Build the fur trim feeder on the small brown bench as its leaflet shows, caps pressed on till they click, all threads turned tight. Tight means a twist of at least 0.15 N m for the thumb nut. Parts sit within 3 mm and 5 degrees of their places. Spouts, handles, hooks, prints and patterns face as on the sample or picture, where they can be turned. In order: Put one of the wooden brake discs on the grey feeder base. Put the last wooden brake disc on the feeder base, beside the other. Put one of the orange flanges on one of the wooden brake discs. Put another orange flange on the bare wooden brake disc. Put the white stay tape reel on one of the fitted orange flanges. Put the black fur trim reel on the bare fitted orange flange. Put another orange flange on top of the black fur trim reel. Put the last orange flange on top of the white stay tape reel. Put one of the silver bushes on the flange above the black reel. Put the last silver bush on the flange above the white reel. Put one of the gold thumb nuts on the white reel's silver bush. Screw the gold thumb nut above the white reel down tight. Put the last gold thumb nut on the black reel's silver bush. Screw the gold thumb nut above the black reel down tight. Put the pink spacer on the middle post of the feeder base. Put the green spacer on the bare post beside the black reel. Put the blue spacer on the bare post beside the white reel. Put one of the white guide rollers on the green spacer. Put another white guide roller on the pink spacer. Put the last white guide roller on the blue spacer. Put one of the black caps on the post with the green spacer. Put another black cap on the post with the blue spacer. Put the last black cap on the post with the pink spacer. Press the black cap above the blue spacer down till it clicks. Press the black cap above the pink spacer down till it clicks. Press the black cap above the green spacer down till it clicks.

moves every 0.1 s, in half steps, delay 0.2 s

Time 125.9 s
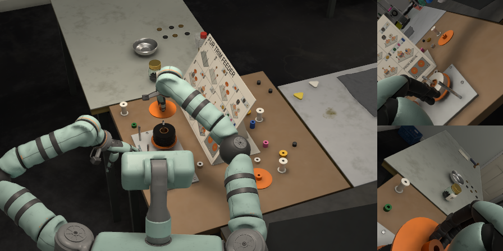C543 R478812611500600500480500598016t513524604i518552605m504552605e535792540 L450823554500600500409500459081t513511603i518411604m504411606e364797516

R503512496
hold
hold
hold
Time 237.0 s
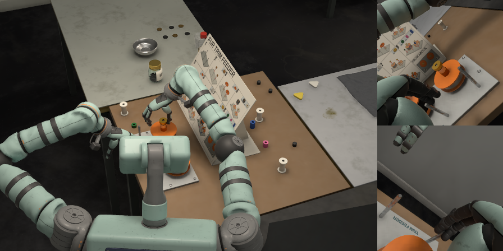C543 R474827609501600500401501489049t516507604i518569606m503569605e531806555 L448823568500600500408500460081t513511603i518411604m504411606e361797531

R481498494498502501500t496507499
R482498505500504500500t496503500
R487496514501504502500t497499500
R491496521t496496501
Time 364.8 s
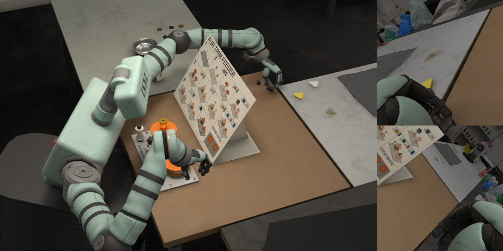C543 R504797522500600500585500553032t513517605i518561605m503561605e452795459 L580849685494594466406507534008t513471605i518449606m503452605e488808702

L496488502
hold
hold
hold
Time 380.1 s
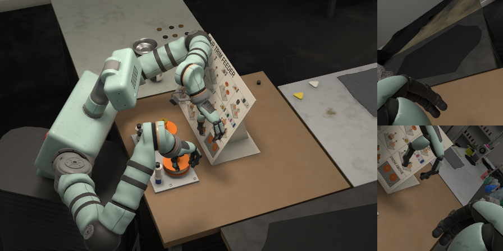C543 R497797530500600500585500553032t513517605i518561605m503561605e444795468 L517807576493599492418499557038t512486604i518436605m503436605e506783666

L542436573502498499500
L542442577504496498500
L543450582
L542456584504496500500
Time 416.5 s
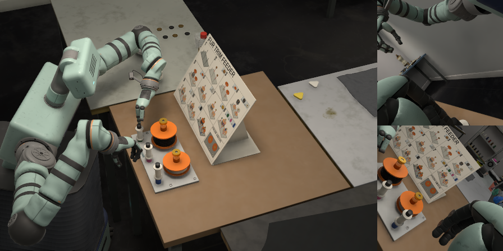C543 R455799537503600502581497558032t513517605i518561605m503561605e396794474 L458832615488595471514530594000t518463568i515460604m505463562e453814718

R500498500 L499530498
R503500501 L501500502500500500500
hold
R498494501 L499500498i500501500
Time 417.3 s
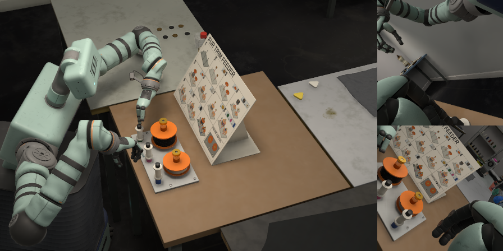C543 R455799537503600502581497558032t513517605i518561605m503561605e397795474 L458832615488595471514531594000t518463568i514459605m505463562e453815718

L496504500
L494498501i500498501
L494488501i499497501
L497482499i500502499
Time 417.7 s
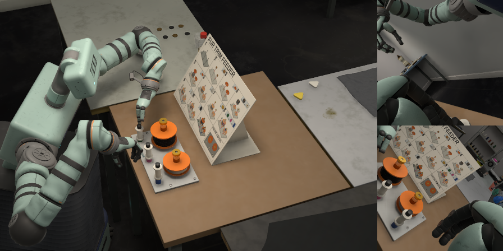C543 R455799537503600502581497558032t513517605i518561605m503561605e396794474 L458832615488595470514531594000t518463568i514459604m505463562e453815718

L498482501i500502499
L498488501i501504499
hold
hold
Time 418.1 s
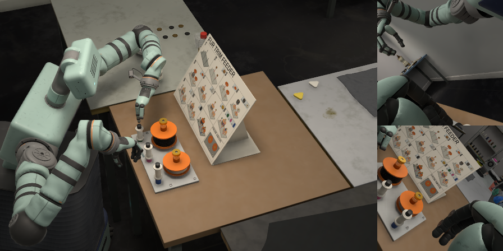C543 R455799537503600502581497558032t513517605i518561605m503561605e396794474 L458829615488595471514531594000t518463568i514460604m505463562e453813718

Li500499500
hold
Li499498501
L499504503i500501500
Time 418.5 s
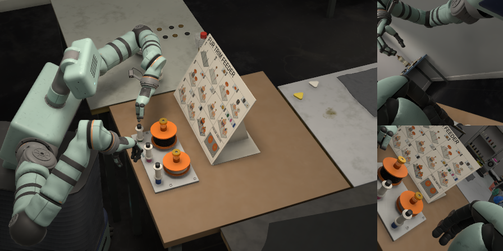C543 R455799537502600502581497558032t513517605i518561605m503561605e396794474 L458829615488595471514531594000t518463568i515462604m505463562e453813718

L500508504i500501500
L500508504i500499500
L498508501i500499500
L498506501
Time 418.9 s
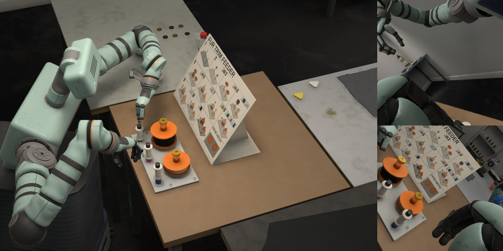C543 R455799537502600502581497558032t513517605i518561605m503561605e396794474 L458831616488595471514531594000t518463568i515461604m505463562e453814719

L498506501
L498508501
L498510501i500499501
L498516501i499498501
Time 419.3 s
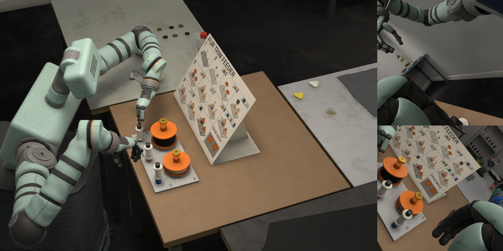C543 R455799537503600502581497558032t513517605i518561605m503561605e396794474 L458832616488595470514531594000t518463568i515462604m505463562e452815719

L497522499
L497530499i499498501
L497534499
L502500499500500500500
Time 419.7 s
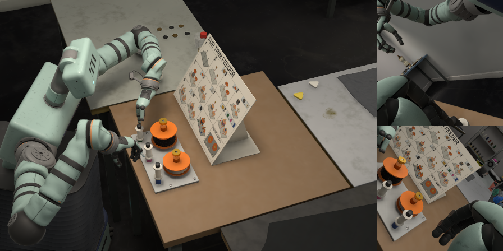C543 R455799537503600502581497558032t513517605i518561605m503561605e396794474 L458832616488595470513532594000t518463568i515461604m505463562e452815719

L502500499i499497501
hold
Li500498500
R496496502
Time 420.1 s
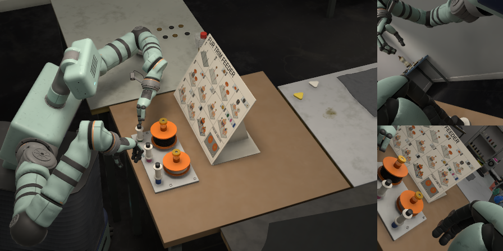C543 R456799537502600502581497558032t513517605i518561605m503561605e397795474 L459832616487594469513532594000t518463568i514460604m505463562e452815719

L498500501i500499500
L498498501i499495502
hold
L496500500i499497501
L495502498i500501500
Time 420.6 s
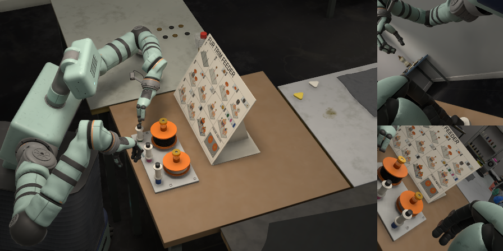C543 R456799537502600502581497558032t513517605i518561605m503561605e397795474 L459832616488594469513532594000t518463568i514458605m505463562e452815719

L496492500i500502499
L496484500i500503499
L498480501i501504499
L498484501
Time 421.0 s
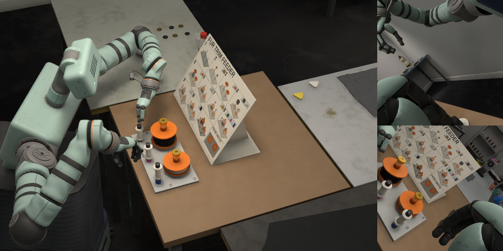C543 R456799537503600502581497558032t513517605i518561605m503561605e397795474 L458832616488594469513532594000t518463568i514456606m505463562e452815719

L498490501
hold
hold
hold
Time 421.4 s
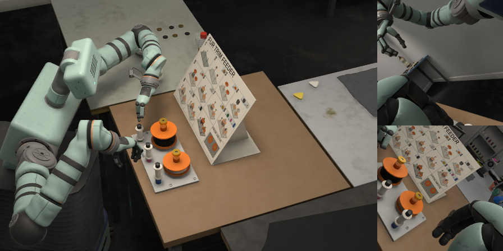C543 R456799537503600502581497558032t513517605i518561605m503561605e397794474 L458829616488594469513532594000t518463568i515460604m505463562e452813719

L496502497
L496508493
L497510495
L497508499
L498506501
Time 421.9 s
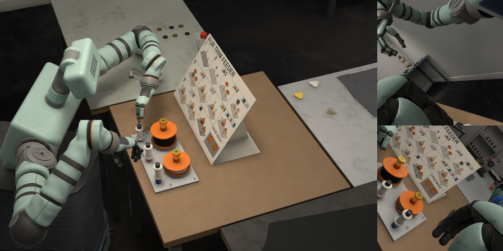C543 R456799537503600502581497558032t513517605i518561605m503561605e397794474 L458830615488594470513532594000t518463568i515460605m505463562e453814718

L498504501
L498506501
L498508501
L498512501
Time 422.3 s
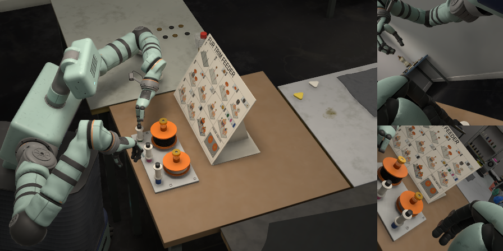C543 R456799537503600502581497558032t513517605i518561605m503561605e397794474 L458832615488594469513532594000t518463568i515460605m505463562e453815718

L498518501
L498526501i499499500
L500532500
L500534500
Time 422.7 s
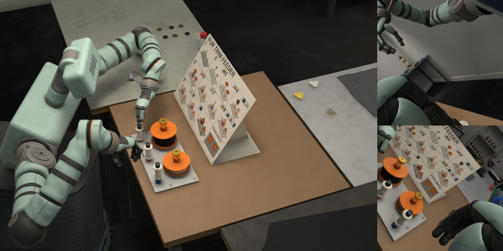C543 R455799537503600502581497558032t513517605i518561605m503561605e397794474 L458832615488594469513533594000t518463568i515460605m505463562e453816719

L503500501500500500500
hold
hold
Li500499500
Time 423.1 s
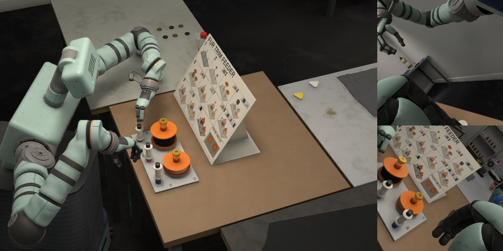C543 R456800537502600502581497558032t513517605i518561605m503561605e397795474 L458832615488594468513534593000t518463568i515461604m505463562e453816719

hold
R498498501
L497502499
L496504500
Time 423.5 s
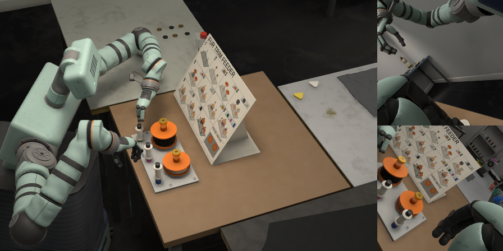C543 R456799537503600502581497558032t513517605i518561605m503561605e397795474 L458832615488594468513534593000t518463568i515461604m505463562e452816719

L496498500
L496488500
L496482502
L498482501i500499500
L498488501
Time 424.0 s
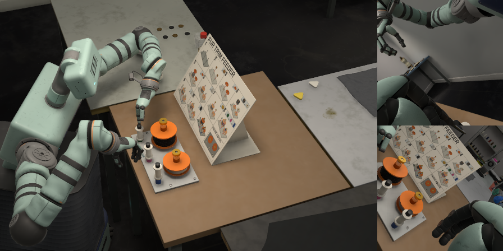C543 R456799537502600502581497558032t513517605i518561605m503561605e397795474 L458831614488594468513533593000t518463568i515462604m505463562e453816719

Li500499500
Li499500500
Li499500500
Rt500499500i500502500m500502500 L498496501i500499501
Rt500493500i500507500m500507500 L498480501i500498501
Rt500487500i500513500m500513500 L498460501502498499500
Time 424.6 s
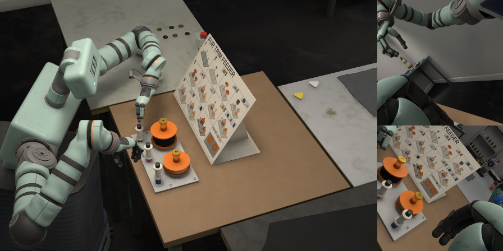C543 R456799537503600502581497558032t513517605i518561605m503561605e397795474 L458829615488594468513533593000t518463568i515462604m505463562e453815719

Rt500483500i500516500m500516500 L496434502505494497500
Rt500482500i500518500m500518500 L496412505511488494500
Rt500484499m500516500 L495400507514490493500
Rt500490498i500509498 L496398509515494490500
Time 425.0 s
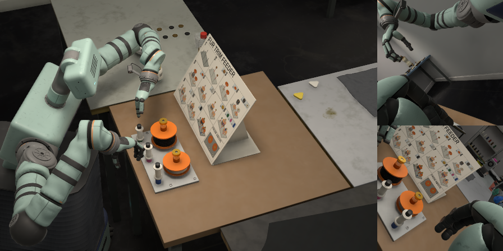C543 R456799537502600502581497558061t513503605i518576605m503576606e397795474 L458819615490595471510530595000t518463568i515460605m505463562e454806717

Ri500504499 L498408510513498491500
Ri500503499 L498420510509500495500
L497440508505502497500
L497458506504500498500
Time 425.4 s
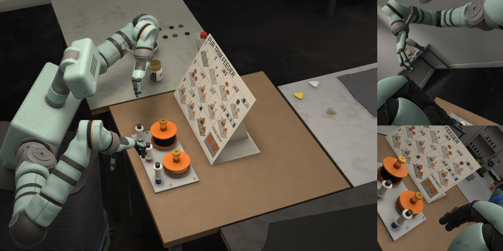C543 R456799537502600502581497558081t513490603i518589604m503589606e397795474 L458798617498598481508519598000t518463568i515460605m505463562e457794711

L497476504
hold
hold
hold
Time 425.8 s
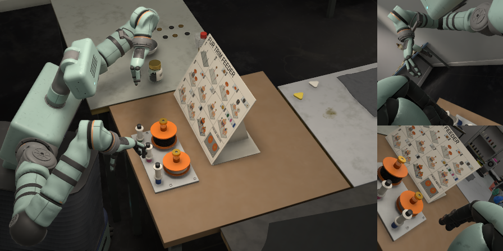C543 R456799537502600502581497558081t513490603i518586605m503589606e397795474 L458791618499599483508517598000t518463568i515460605m505463562e458791709

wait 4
Lt500500503i499496501m500500501
Lt499503519i499482504m499498513
Lt497520534i500468503m498485532
Lt496541532i502457499m498459539
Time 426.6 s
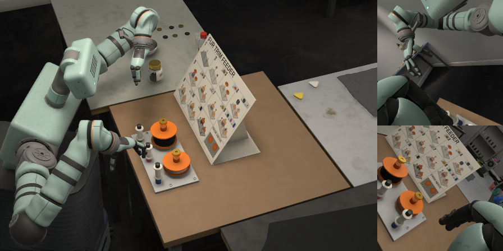C543 R456799537502600502581497558081t513490603i518587605m503589606e397795474 L458791618499599483508517598000t518463573i514456606m505464566e458791709

Lt496544517i504468497m499451528
Lt498528504i503479496m500465511
Lt499514498m500481501
hold
